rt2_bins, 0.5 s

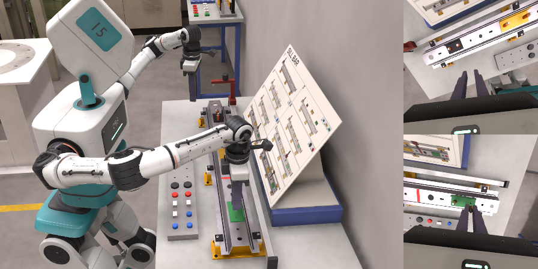R 565 -169 146, 0 0 -100, 24 -97 0, 12. L 337 350 213, 0 0 -100, 0 -100 0, 22. Base. Camera 648 -1070 982, -16 82 -55, 98 18 -3

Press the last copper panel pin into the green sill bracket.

0 128 128 119 128 128 128 255 128 128 128 128 128 128 212 128 128 128
